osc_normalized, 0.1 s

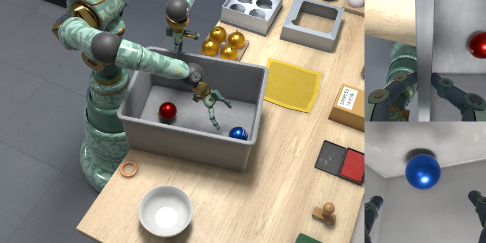R 585 -171 1001, 64 0 -77, 0 100 0, 78, tips 0 -45 96, 0 44 97. L 373 -60 1078, 0 0 -100, 17 -98 0, 6, tips 0 8 95, 0 -9 96. Camera 834 -908 2036, -28 52 -81, 89 46 -1

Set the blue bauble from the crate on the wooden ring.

[0.016, -0.004, -0.018, 0.000, 0.000, 0.000, -0.79, 0.000, 0.018, 0.006, 0.000, -0.016, 0.007, 0.000, 0.000, 0.000, 0.000, 0.000, 0.000, 1.00, 0.000, 0.000, 0.000, 0.000, 0.000, 0.000]
